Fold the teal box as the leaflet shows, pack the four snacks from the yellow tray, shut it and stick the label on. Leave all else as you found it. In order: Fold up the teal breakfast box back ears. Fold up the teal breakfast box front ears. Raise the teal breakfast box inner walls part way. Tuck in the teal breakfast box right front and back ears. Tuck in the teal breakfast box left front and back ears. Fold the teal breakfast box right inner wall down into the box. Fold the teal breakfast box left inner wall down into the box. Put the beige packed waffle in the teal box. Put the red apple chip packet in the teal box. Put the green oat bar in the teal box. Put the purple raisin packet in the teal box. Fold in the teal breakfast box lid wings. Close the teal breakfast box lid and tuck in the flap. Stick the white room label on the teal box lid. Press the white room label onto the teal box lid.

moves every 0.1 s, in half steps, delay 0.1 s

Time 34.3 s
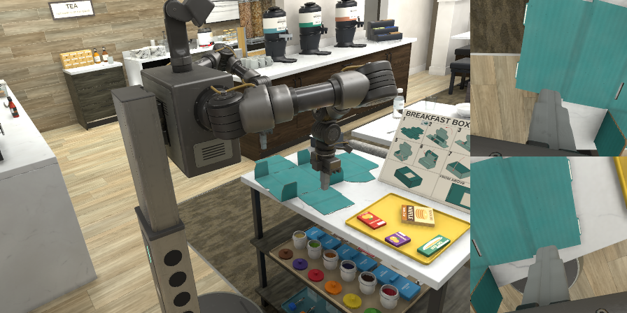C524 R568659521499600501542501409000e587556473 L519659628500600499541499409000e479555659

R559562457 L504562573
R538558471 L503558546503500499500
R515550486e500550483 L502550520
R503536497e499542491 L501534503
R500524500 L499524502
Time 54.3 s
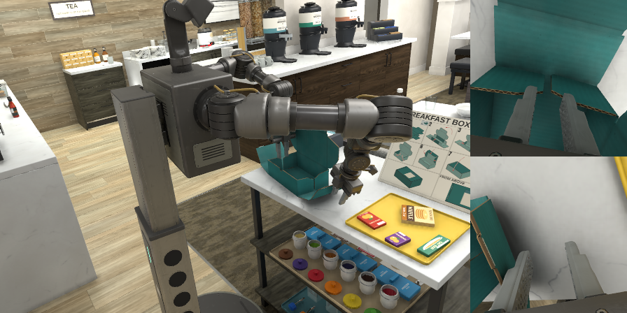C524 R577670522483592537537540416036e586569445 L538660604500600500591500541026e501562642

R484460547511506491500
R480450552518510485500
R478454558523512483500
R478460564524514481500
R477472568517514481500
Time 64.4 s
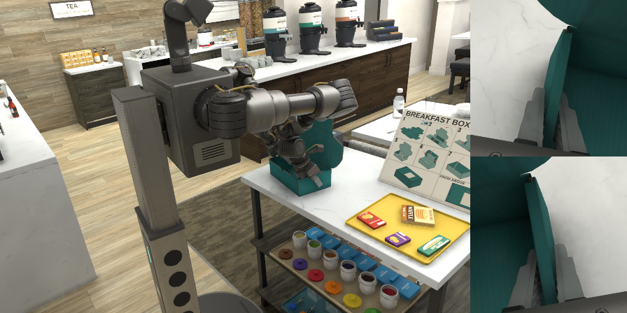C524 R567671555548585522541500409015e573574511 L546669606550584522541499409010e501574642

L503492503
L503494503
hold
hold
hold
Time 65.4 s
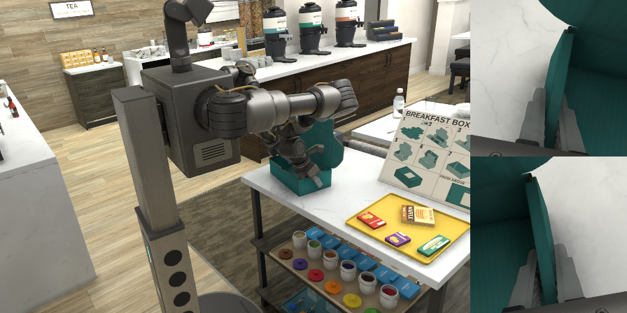C524 R567671554548585522541500409014e573574511 L546668606549584523541501409008e502574641

R504510499502500494516 L501526503506498502500
R510506501 L501530503509498505500
R515502501 L501534503509498503508
R513492500 L503534503508498501500
R505480498501498496500 L503534503507498498510e513522479
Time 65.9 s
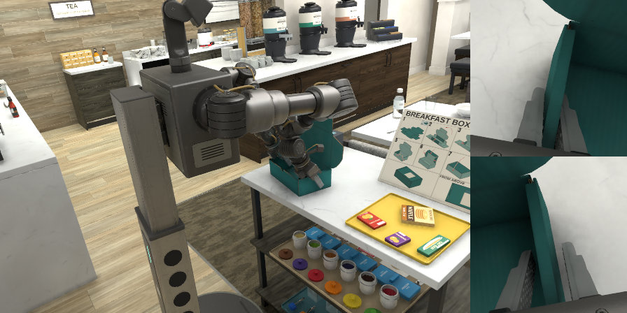C524 R568671555548585522541500409031e574573511 L545671606547585524541503409011e502575640

R489458490499498502500 L505534504508498496500
R477434481497500508540e497424509 L505534504
R474418472496506511540e491388514 L507534504
R480412461495512513540e491380501 L507536504
R498418444499530516540 L509534505508498488497
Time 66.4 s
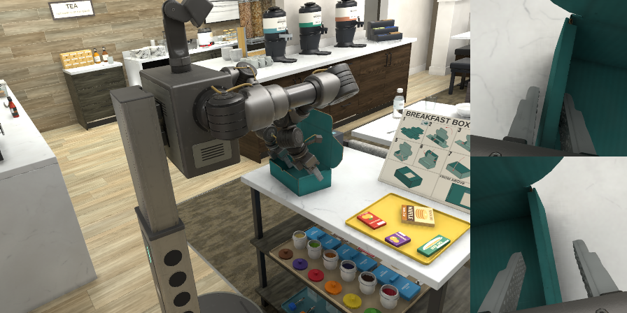C524 R564658550546586521541501409059e573559512 L545672606543587524541505409021e503575639

R517430426504546520540 L509532505
R533438416507558523500 L509522503507498486497
R541446413507562523500 L509512503504498482512
R548452415504562520500 L509502503500496481500
R557458416503558516500e521460384 L508494503500496483500
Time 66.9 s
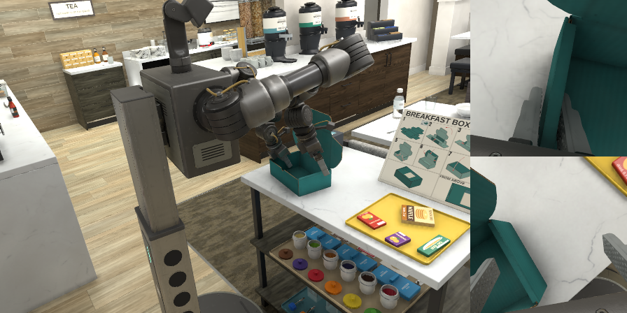C524 R567640532536593509502509400110e579539494 L545672606543587523540504409016e503575640

R567468422501550511500e513470395 L504486501500498487500
R576478427498544506500e509480406 L496476499
R582484429496540505500 L480454495501500498500
R584484429497540503500 L466432495499498504497
R584484428497540503500 L456416500492488510500e506416500
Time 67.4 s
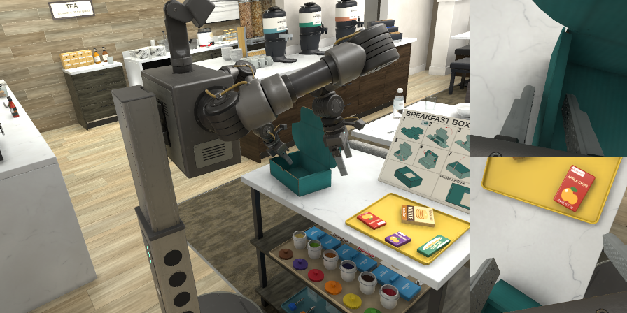C524 R585632512528596495458507409110e582533468 L544666605548585522541500409030e501572641

R582484429497538503500 L451416508489478513500
R584484429497538501500 L454430524483460513497
R583486431497538501500 L457452538479446512500
R583484431497538503500e497500472 L465468545477436511497
R582484433497538503500e498500482 L469476546479434512500
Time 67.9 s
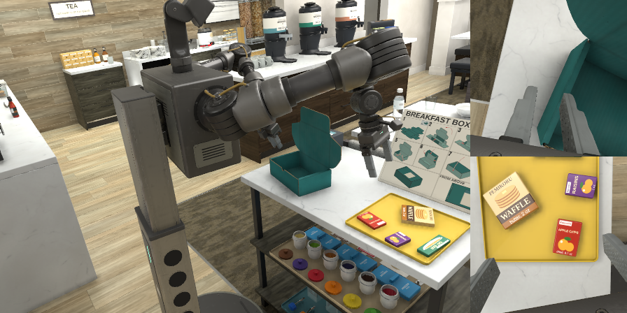C524 R606628493522596484430504429110e582534452 L533648609536591522563494423025e498553644

R583484431496540501500e500502494 L472480543480434510497
R576486433496538501500e502508501 L476482538480436508500
R560488449497528501500e504508508 L482482534478436507497
R539494467497518501500e503506510 L485484531478438509500
R517496487498508499500 L491484526478438509497
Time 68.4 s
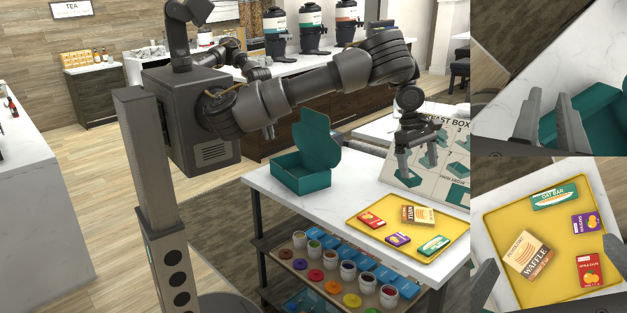C524 R626624477512596476411500455110e582535450 L526643619516597519595490472016e488547652

R506498496 L496484524478436507500
L499484521480436508497e477484511
L500484517480440508500e481476506
L502488511485454506497e486482504
L502492507490470505500
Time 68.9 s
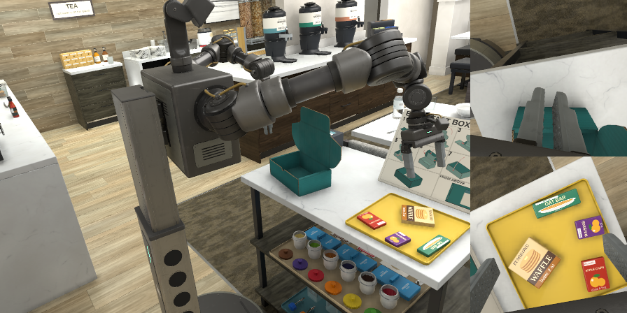C524 R628623475512596475409500458110e582535451 L525638625502600505596497528010e481544656

L499498504495486502497
hold
hold
L501500498500500500500
hold
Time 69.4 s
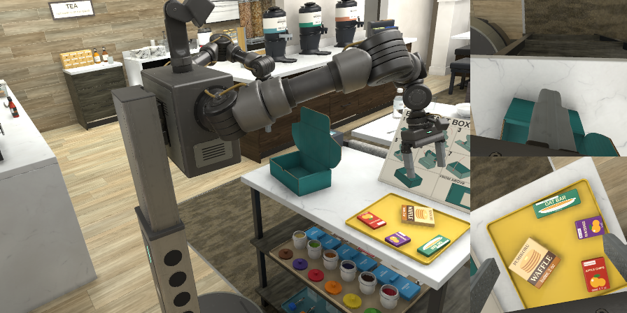C524 R628623475512596475409500458110e582535451 L525637626500600500591500542000e479543657

hold
R498500499
R496500499 L498500499
hold
hold
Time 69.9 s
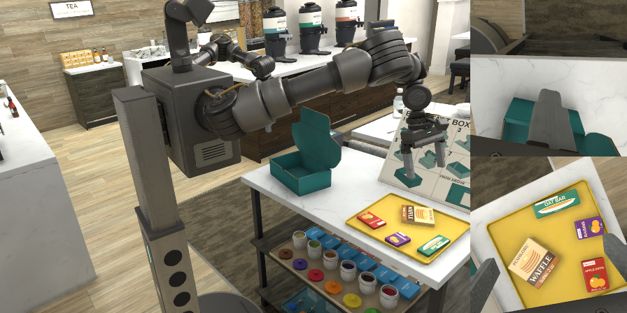C524 R628623475512596475409500458110e582535451 L525637626500600500591500542000e479543657

hold
R506524515505486504500
R513552530507470509500
R521580543513454513500
R527592552516444516500
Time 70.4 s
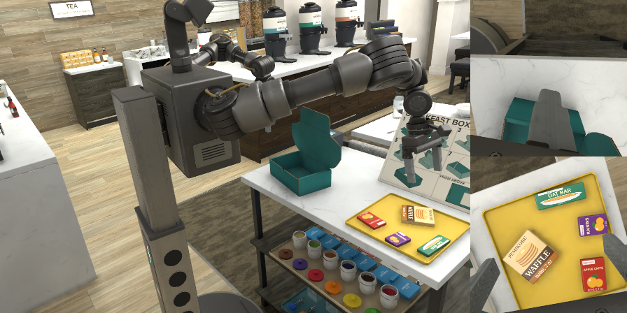C524 R630630479511597480416498446110e583538452 L525637626500600500591500542000e479543657

R525598555518440517500e518580527 L500500500
R523602557518438517500e516594539
R520602551516444514500e512596544
R518600546515452512500e506590557
R511576529508470507500e499568546
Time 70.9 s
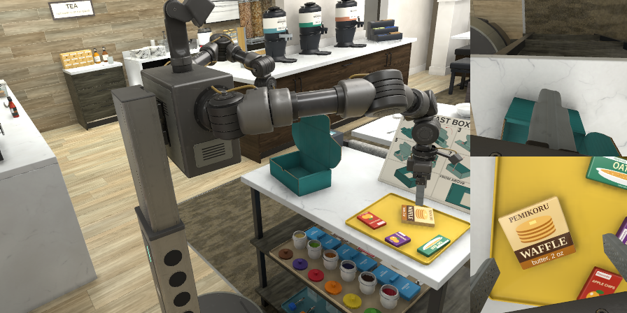C524 R636656492502600497453498412110e587558461 L525637626500600500591500542000e479543657

R504550512e498542525
R500522500e500518506
R498504499
hold
hold
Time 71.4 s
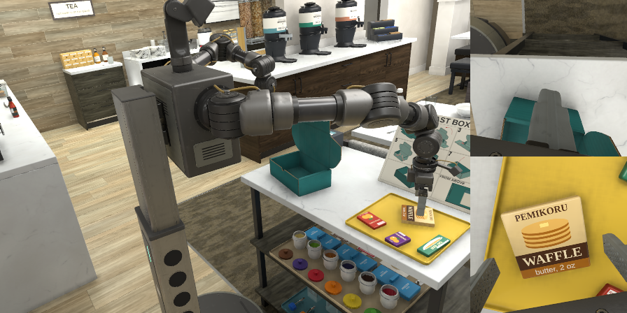C524 R636665495500600500462500408110e587568468 L525637626500600500591500542000e479543657

R502502501500530500500
R502506501500558500500
R500508500500572500500
R499508497500572500500
R499508497500574500500
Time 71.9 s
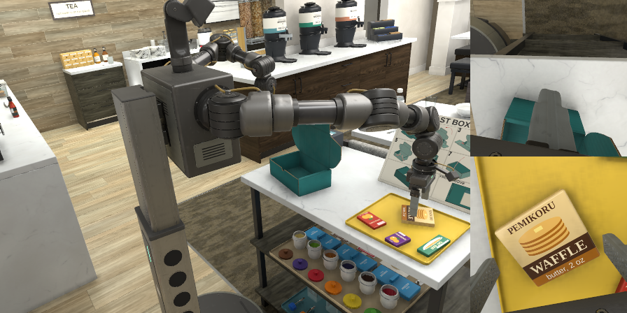C524 R637666495500600500429499429110e587571468 L525637626500600500591500542000e479543657

R501510498500574500500
R499510502500574500500
R497508501500572500500
R498508499500572500500
R499508497500574500500
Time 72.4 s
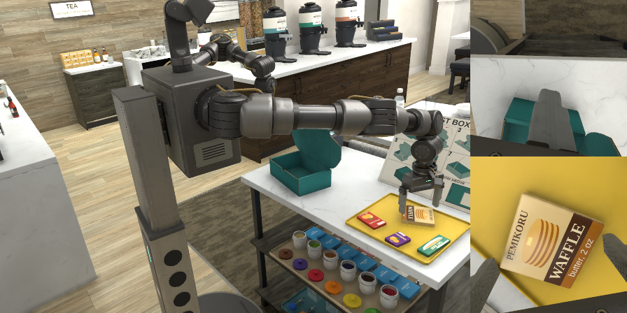C524 R637668495500600500401500487110e586576468 L525637626500600500591500542000e479543657

R500508500500574500500
R500510500500568500500
R500520500500542500500
R501530498
R500528500500502500500
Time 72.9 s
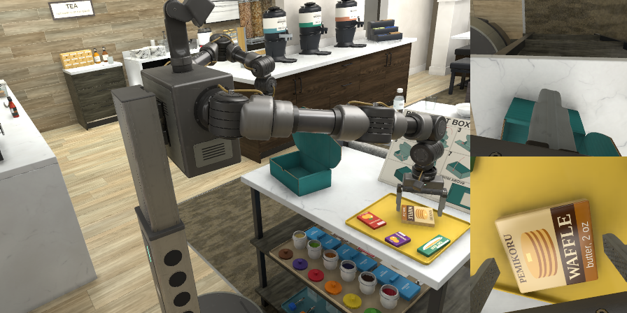C524 R637672494500600500408500538110e586581470 L525637626500600500591500542000e479543657

R500520500500500500496
R500510500
R498506499
R500502500500500500496
hold
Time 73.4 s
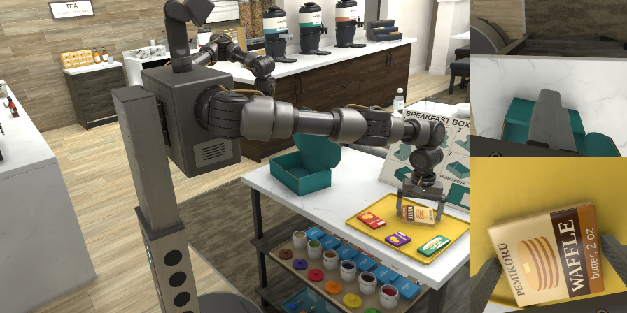C524 R636676494500600500408499539102e585584473 L525637626500600500591500542000e479543657

R500500500500500500496
hold
R500500500500500500496
hold
R500500500500500500496
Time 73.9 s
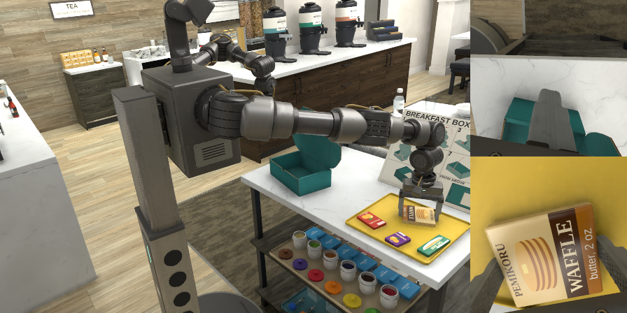C524 R637676494499600500408499539095e584584473 L525637626500600500591500542000e479543657

R497494501
R497472503
R493444508501498498500e514456458
R477424517501492498500e516434442
R452418530500484500500e513422443
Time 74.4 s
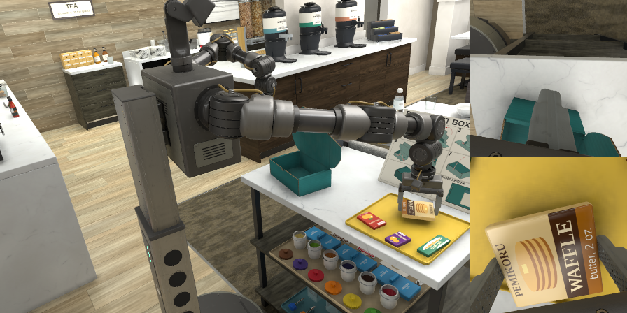C524 R636669496500600500407500538095e586580469 L525637626500600500591500542000e479543657

R423440539499476502500e506432453
R403462547499470502500e500450464
R392480549499466502500e502458482
R394482550499466502500e499468496 Le500500500
R394482550501466503500e500478506 Le500502500
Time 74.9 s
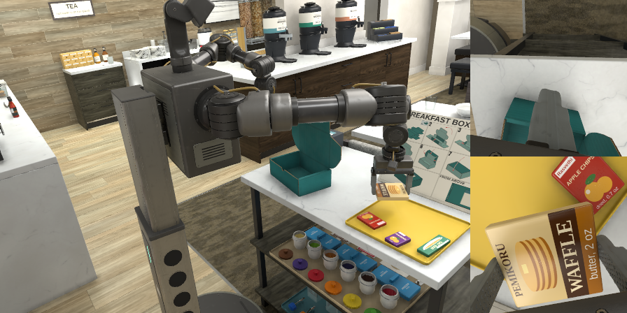C524 R614657506501600500401501515095e587565458 L525637626500600500591500542000e479543657

R393482552501466503500e501482515
R395480553499466502500e501468534
R395480553500464500500e498468548
R394482555500464500500
R396482555499466502500
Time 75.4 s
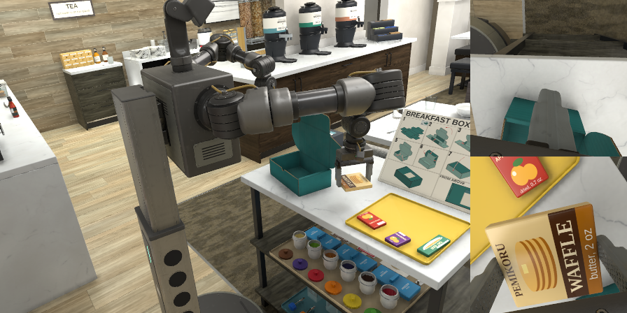C524 R587652519501600500401501484095e587558463 L525637626500600500591500542000e479543657

R409484568499472502500
R423490581499480502500
R437496597499488502500e481494605
R449498605502494501500e470480612
R454498609502496501500e461480613
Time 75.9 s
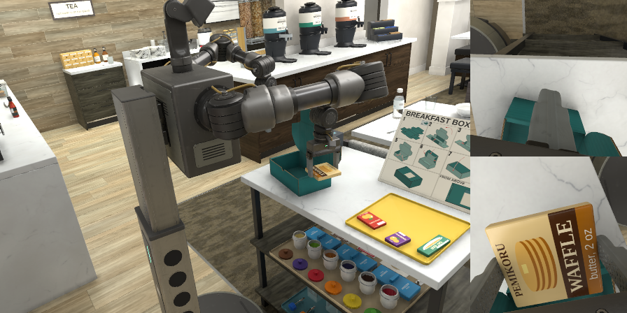C524 R567650539500600499406499466095e585556484 L525637626500600500591500542000e479543657

R456498610500496500500e456492610
R454500609500496500500e451506606
R457498608503496499500e448506596
R455500607503496499500
R457504606500496500500
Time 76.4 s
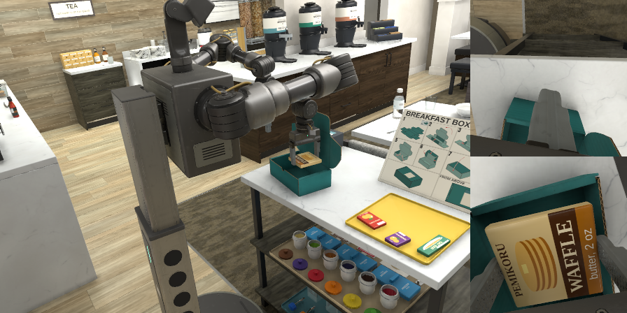C524 R555650568500600500407500462095e573554512 L525637626500600500591500542000e479543657

R460522596500496500500
R466546579503496499500
R479580548
R494602517
R503594499500500500500
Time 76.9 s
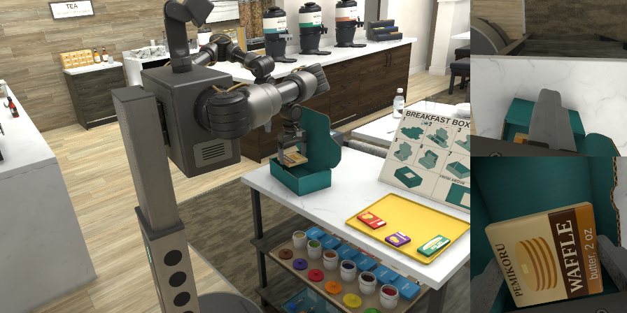C524 R547661587500600500408500460095e557563532 L525637626500600500591500542000e479543657

R504572495
R501542498
R499526497
R500512500
R501510498500500500512
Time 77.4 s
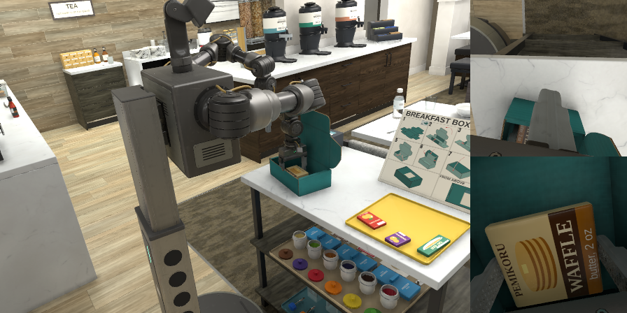C524 R547675587500600500408500460095e554576534 L525637626500600500591500542000e479543657

hold
hold
hold
hold
hold
R500472500
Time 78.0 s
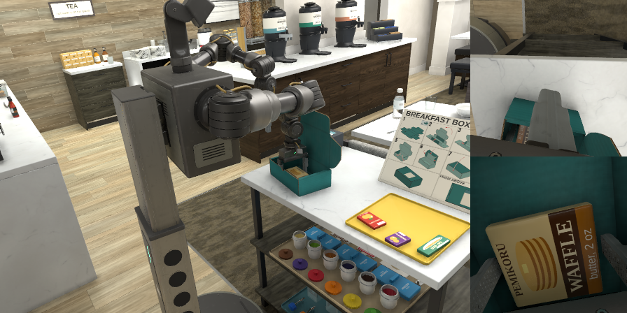C524 R547676587500600500408500460107e554577534 L525637626500600500591500542000e479543657

R500444500
R500414500
R500402494500500500460
R511402474500500500460
R522420448500500500460e547434451
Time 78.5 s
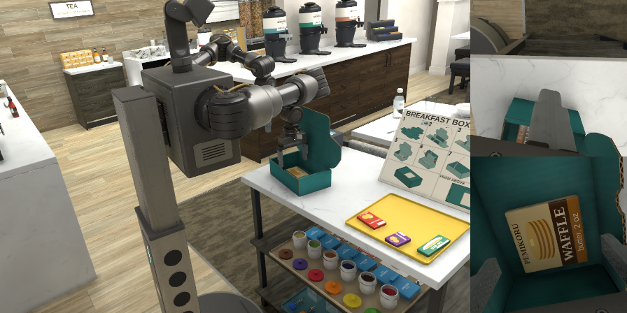C524 R547658586500600500408500460103e557566532 L525637626500600500591500542000e479543657

R533452423500500500469
R539480406
R543498394
R542498396
R542498398e549488407
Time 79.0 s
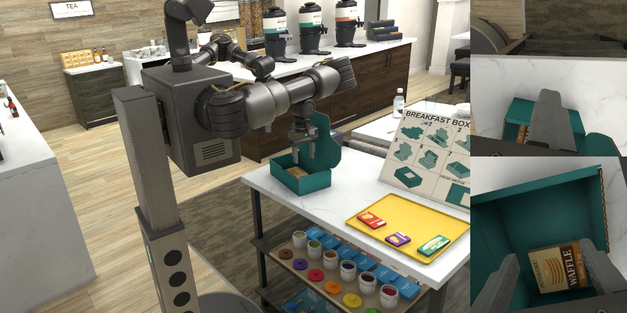C524 R557649564501600501408501460065e572556514 L525637626500600500591500542000e479543657

R540498397497498501500
R540498395
R542498396
R546502397
R549504401e523496396
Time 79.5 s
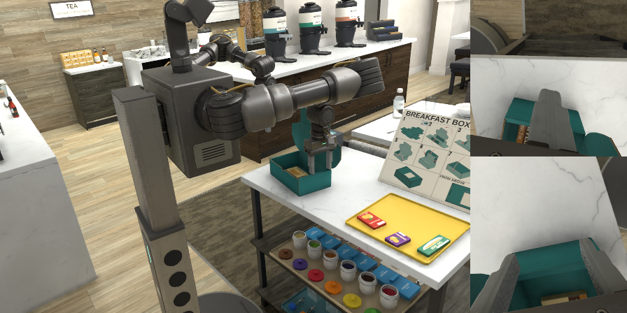C524 R567649538500600500409500459065e583554488 L525637626500600500591500542000e479543657

R556512405e516498400
R560518411500498500500e509504406
R562522411e505514406
R567520415e501508411
R566524413e497508416
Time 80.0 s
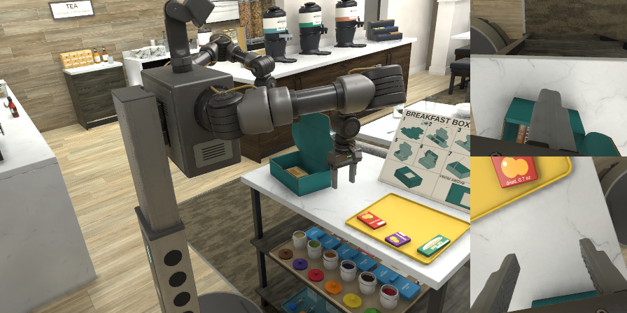C524 R582653514500600500409500458065e587555463 L525637626500600500591500542000e479543657

R567524415500498500500
R562532420
R555542428
R535542453
R514534484
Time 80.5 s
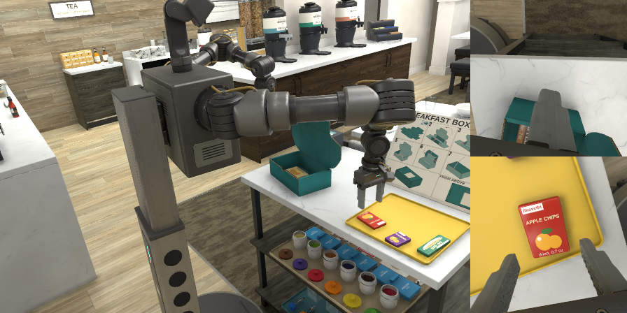C524 R598661494499600500410499457065e586560444 L525637626500600500591500542000e479543657

R500520500
hold
hold
R500500500
R501504498
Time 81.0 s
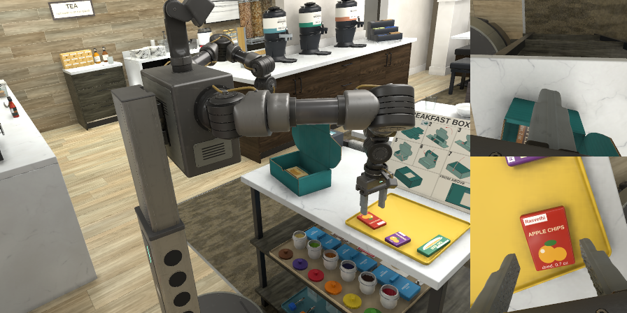C524 R599665493500600500410500457065e586563444 L525637626500600500591500542000e479543657

R500520500
R497538501
R497544501
R498540499
R500528500
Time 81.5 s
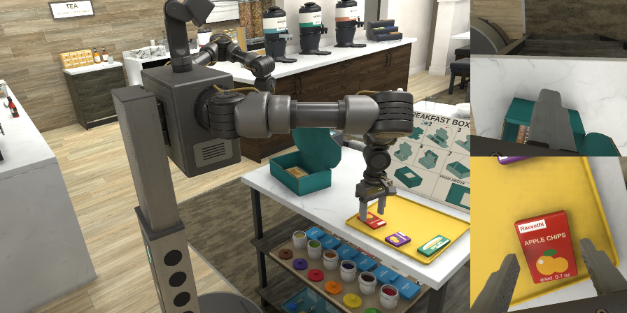C524 R598672493500600500410500457065e586567445 L525637626500600500591500542000e479543657

R501520498500500500496
R500510500e501502504
R500506500e502498507
R499502502501500498496
hold
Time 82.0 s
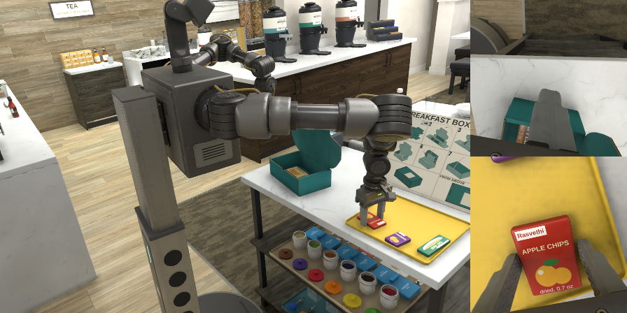C524 R599676493500600500410500457057e586569446 L525637626500600500591500542000e479543657

R498500499500500500496
hold
R500500500500500500496
hold
R500494500
R499472502
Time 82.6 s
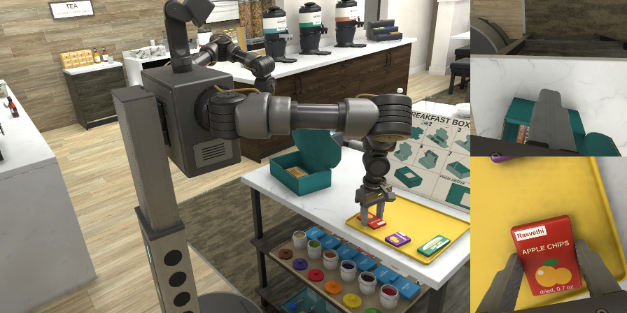C524 R599676493500600500410500457055e586569446 L525637626500600500591500542000e479543657

R495446509
R483424524
R469418540
R451432561
R438454576499502502500e507468566
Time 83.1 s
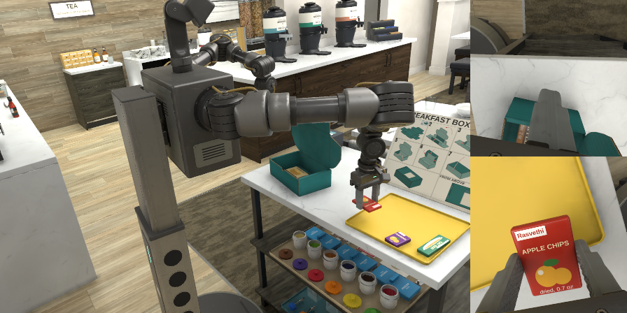C524 R594660499501600500410501457055e586561446 L525637626500600500591500542000e479543657

R433468585e506476580
R432468587500502500500
R433472585500502500500
R435472585
R438480593
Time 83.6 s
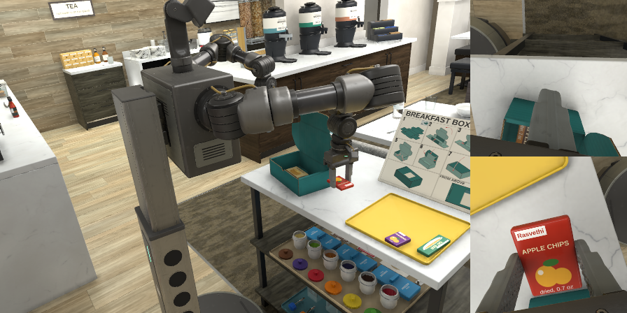C524 R577652521500600500409500459055e587555465 L525637626500600500591500542000e479543657

R446486600
R454494603500502500500e478498607
R457498606e472498607
R457500606e467504603
R458504602e462512597
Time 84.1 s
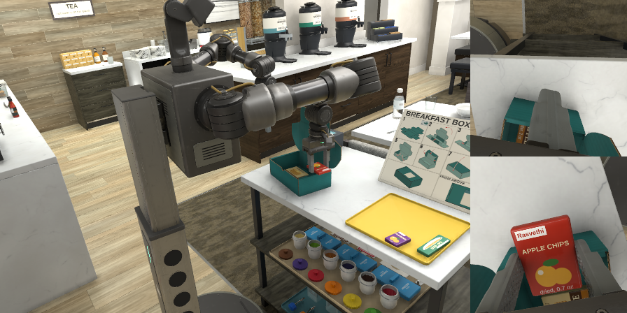C524 R564649547500600500408500460055e582555492 L525637626500600500591500542000e479543657

R465526589e462524586
R471552572e464542572
R483584543e474560550
R495598515
R503590499
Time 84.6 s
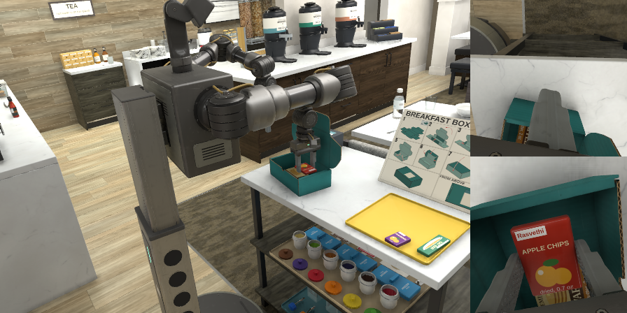C524 R557662565500600499408500460055e573563513 L525637626500600500591500542000e479543657

R501568496
R501542498
R498524499
R500512500500500500500
R500508500500500500512
